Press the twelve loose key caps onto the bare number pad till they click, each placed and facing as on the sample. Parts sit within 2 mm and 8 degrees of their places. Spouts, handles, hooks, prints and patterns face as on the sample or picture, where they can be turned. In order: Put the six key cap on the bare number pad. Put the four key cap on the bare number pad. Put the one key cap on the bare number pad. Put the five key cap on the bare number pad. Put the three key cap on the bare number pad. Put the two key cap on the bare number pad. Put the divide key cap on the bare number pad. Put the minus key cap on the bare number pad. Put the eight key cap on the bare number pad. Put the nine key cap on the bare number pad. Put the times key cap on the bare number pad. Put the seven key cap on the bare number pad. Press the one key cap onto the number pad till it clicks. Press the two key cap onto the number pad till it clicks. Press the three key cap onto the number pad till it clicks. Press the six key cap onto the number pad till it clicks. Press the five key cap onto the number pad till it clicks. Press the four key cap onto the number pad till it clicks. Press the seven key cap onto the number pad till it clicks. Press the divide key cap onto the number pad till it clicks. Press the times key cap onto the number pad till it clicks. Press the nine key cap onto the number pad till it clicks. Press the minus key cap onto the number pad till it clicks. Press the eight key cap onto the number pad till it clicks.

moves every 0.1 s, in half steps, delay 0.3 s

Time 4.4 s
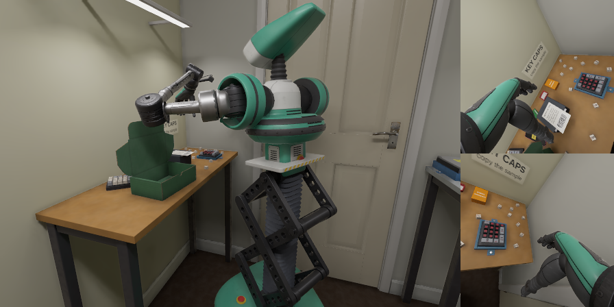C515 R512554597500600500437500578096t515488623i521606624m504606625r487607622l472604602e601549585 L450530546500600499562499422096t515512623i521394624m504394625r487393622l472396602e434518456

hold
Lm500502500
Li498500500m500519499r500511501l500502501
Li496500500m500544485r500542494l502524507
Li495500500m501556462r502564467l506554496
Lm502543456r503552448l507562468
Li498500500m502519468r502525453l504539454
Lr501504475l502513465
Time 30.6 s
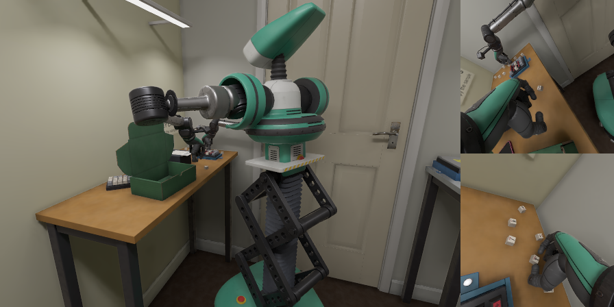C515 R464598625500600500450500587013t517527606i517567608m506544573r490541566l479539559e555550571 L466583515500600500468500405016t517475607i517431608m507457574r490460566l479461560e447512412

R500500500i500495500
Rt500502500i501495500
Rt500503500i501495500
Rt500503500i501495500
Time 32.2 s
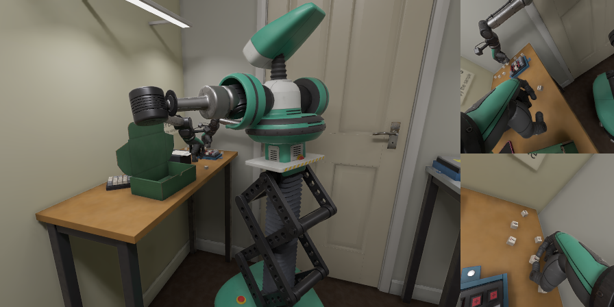C515 R464591623500600500433500574003t518533607i518559608m506544568r491540560l479539554e560550574 L466583515500600500468500405016t517475607i517431608m507457574r490460566l479461560e447512412

R512484436498404501500m500500497r499501499
R512492436497404500500m500501498r499501499l500501499
R511494434497404500500
R511498434498404501500
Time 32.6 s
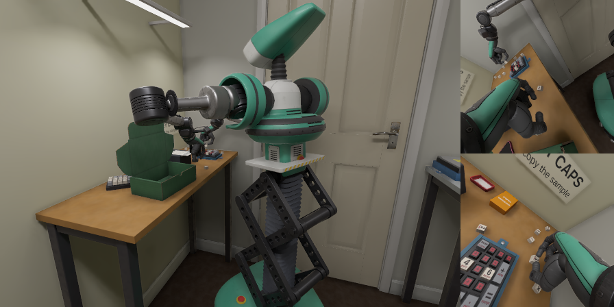C515 R466586612500600501402500521004t518533607i518559608m506544564r490540558l479540552e567551578 L466583515500600500468500405016t517475607i517431608m507457574r490460566l479461560e447512412

R511498431498404501500r500501499l500501499
R511500431498404501500
R512500433499406498500
R510500437499412498500r500502499
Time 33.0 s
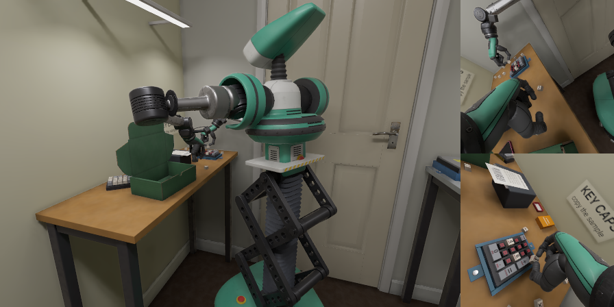C515 R469586599500600501410500457004t518533607i518559608m506545563r490541557l478541552e564548578 L466583515500600500468500405016t517475607i517431608m507457574r490460566l479461560e447512412

R508500444499422498500
R508504457499440498500
R506504469499458498500
R503504485500478500500
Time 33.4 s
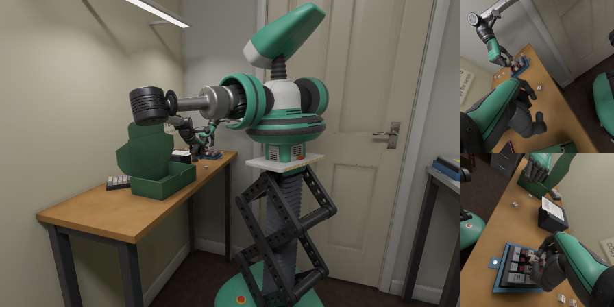C515 R471586587500600501450500413004t518533607i518559608m506545563r490543556l478542551e555543576 L466583515500600500468500405016t517475607i517431608m507457574r490460566l479461560e447512412

hold
hold
R500500500499500498500
R500498500
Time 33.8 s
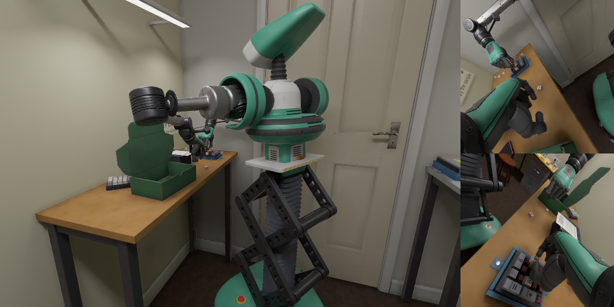C515 R471587583500600501468500405004t518533607i518559608m506545563r490543556l478542551e551541574 L466583515500600500468500405016t517475607i517431608m507457574r490460566l479461560e447512412

hold
hold
R507506499
R512514498500498500500
R510518500
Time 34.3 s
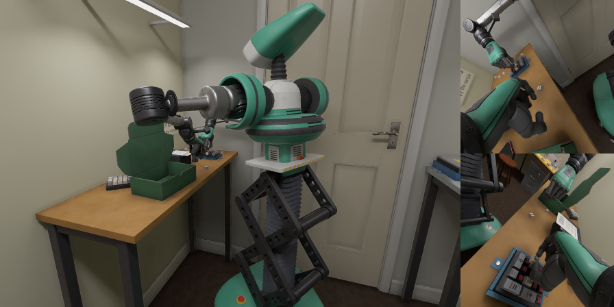C515 R471586583500600500468500405004t518533607i518559608m506545563r490543556l478542551e550540574 L466583515500600500468500405016t517475607i517431608m507457574r490460566l479461560e447512412

R504516499
R500514500
R499512498
R500506500
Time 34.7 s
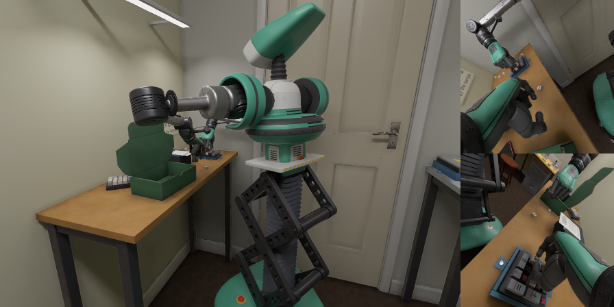C515 R473589583500600500469500405004t518533607i518559608m506545563r490543556l478542551e552542574 L466583515500600500468500405016t517475607i517431608m507457574r490460566l479461560e447512412

R500504500t500504498i501494497
Rt500501499i500498499
Rt500499500i500501500
Rt500498500i500502500
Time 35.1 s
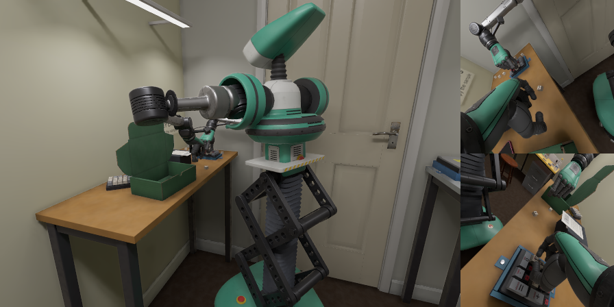C515 R473591583500600500469500405004t518533607i518559608m506545563r490543556l478542551e552543573 L466583515500600500468500405016t517475607i517431608m507457574r490460566l479461560e447512412

Rt500497501i500502500
Rt500497500i500503500m500500501
Rt500499500i499504500m500499505r500499502l500499501
Rm500498507r500498506l501498505
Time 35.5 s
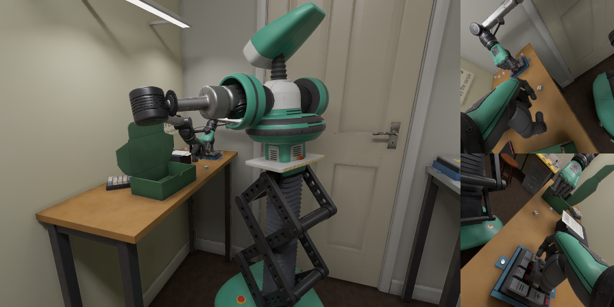C515 R473591583500600500469500405006t518531607i518560608m506545563r490543556l478542551e551542573 L466583515500600500468500405016t517475607i517431608m507457574r490460566l479461560e447512412

Rm500498508r500498504l500498504
Rm500500506r500498507l501498506
hold
Rr500499505l501500504
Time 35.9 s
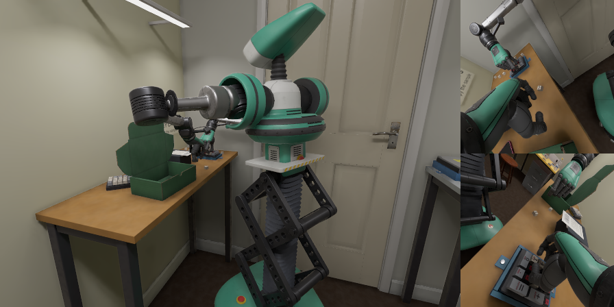C515 R473591583500600500469500405009t518530607i517564608m506543569r490542559l478540554e551542573 L466583515500600500468500405016t517475607i517431608m507457574r490460566l479461560e447512412

Ri500499499m500500501l500500502
Rm500500501
R500494497500502500500t499495500i499505500 L500490500
R502482493500504500500i499505500 L500474500
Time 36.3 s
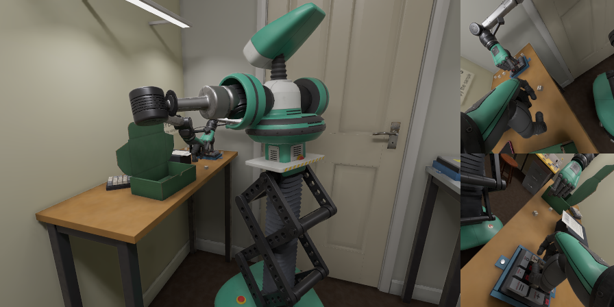C515 R473591583500600500469500405009t518530607i517565608m506544573r490540565l479539559e551542573 L466583515500600500468500405016t517475607i517431608m507457574r490460566l479461560e447512412

R502480480500520500500 L499444498
R502486465500544500500 L500410497500498500500
R502494449500566500500 L496380495500496500500
R504496439500580500500e586568497 L494362492500494500500
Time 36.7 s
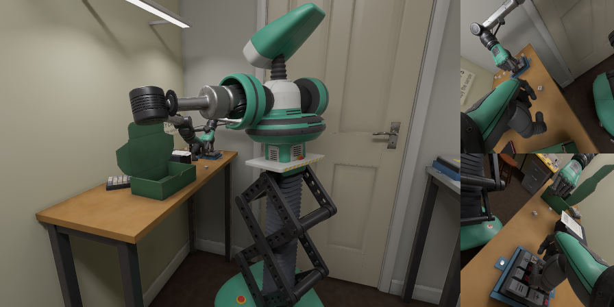C515 R473589582500600500467500406015t517526607i517569608m506544574r490540566l479539559e554544574 L466580515500600500468500405016t517475607i517431608m507457574r490460566l479461560e447510411

R502498433500588500500 L486354486500494500500
R501500432498590501500 L478354479499496498500
R501500432498590501500 L463358471499496498500
R501498432500590500500 L450366461499496498500e505502493
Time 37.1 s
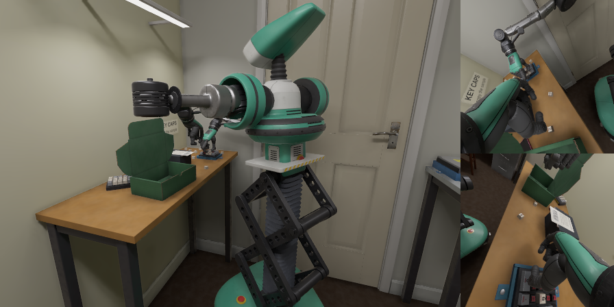C515 R473588572501600501428501431016t517525607i517569608m506544574r490540566l479539559e569557574 L464556514499600500471500404016t517475607i517431608m507457574r490460566l479461560e451505407

R501498432500590500500 L433384447499494498500
R499500433500590500500e493544438 L413410432499494498500
R499502433500590500500 L396444417
R499504433500590500500 L384472409500496500500
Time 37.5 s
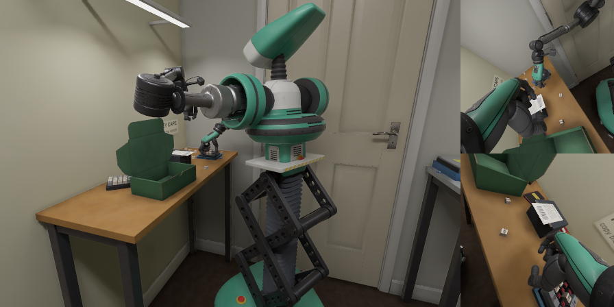C515 R474588558500600500401500486016t517525607i517569608m506544574r490540566l479539559e577567567 L457528507499600500474500403016t517475607i517431608m507457574r490460566l479461560e453505404

R500508438502586499500 L384492409500494500500
R500512443502580499500 L392500416
R500516456502566499500e457506445 L413502432498496501500
R500518472500550497500e467496475 L434500451
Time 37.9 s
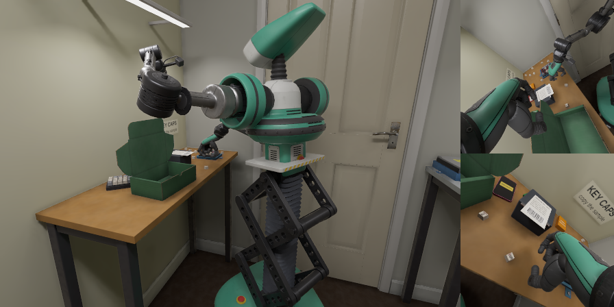C515 R474589545499600499411500546016t517525607i517569608m506544574r490540566l479539559e571574552 L436518491500600501477501403016t517475607i517431608m507457574r490460566l479461560e460503398

R501516489500532497500e477492498 L460500471
L483500488
hold
L500500500
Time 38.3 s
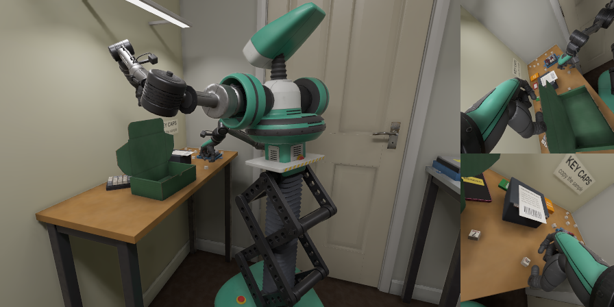C515 R474592537499600500438500578016t517525607i517569608m506544574r490540566l479539559e565574545 L420518478500600501480501402016t517475607i517431608m507457574r490460566l479461560e461503397

R502500499
hold
hold
R495508497500496500500
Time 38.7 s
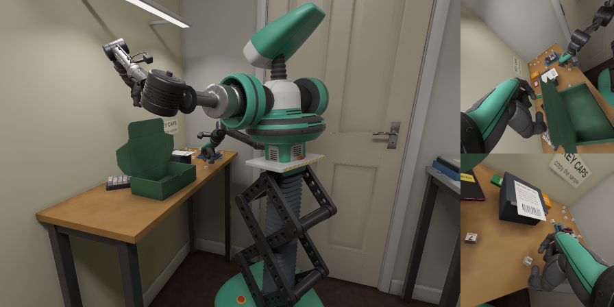C515 R474592537500600500440500580016t517525607i517569608m506544574r490540566l479539559e564574545 L419518477500600500480500402016t517475607i517431608m507457574r490460566l479461560e461503397

R491516492500494500500t501503500i501497500e498496510
R492524494t501505500i501495500e499496511
R496524498i501495500
R500520500i500495500
R500512500i500495500
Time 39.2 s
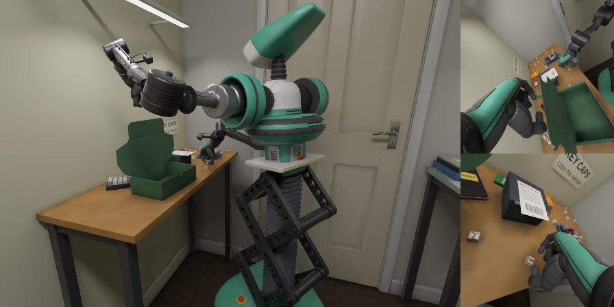C515 R473594536500600500438500579014t517526607i517568608m506544574r490540566l479539559e564574546 L419518477499600500480500402016t517475607i517431608m507457574r490460566l479461560e461503397

R500506500t500501500i500495500
Rt500502500i501495500
Rt500503500i501495500
Rt500504500i501495500
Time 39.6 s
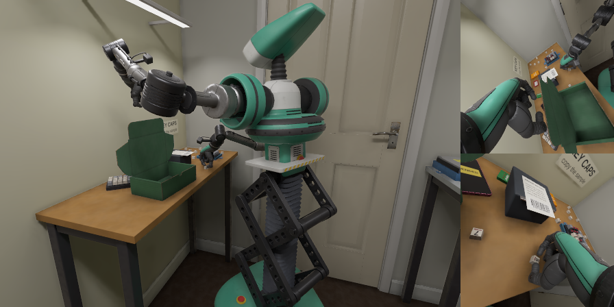C515 R473598536500600500438500579007t518530607i518562608m506544574r490540566l479539559e565574546 L419518477500600500480500402016t517475607i517431608m507457574r490460566l479461560e461503397

Rt500500499i500499499
Rt500503497i500497497m500500499r500500499l500500499
Rt501505496i501495496m500500497r500500497l501500497
R500498500500498500500t501506497i501494497
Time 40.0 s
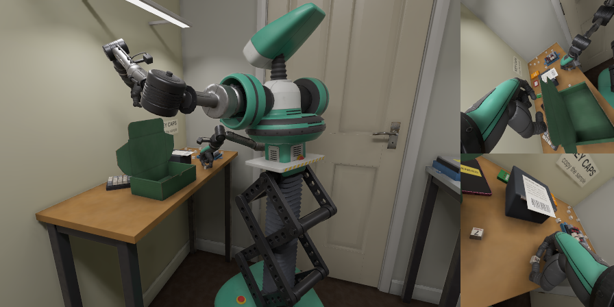C515 R472598536500600500438500579004t517532608i519558609m506544574r490540566l479539559e565574546 L419518477500600500480500402016t517475607i517431608m507457574r490460566l479461560e461503397

R501486502500496500500m500500497r500500497l501501497
R501470504500490500500m500500497r500500497l501501497
R500454516500470500500m500500497
R497450531500446500500i501493496m500500497r500500497l500500498
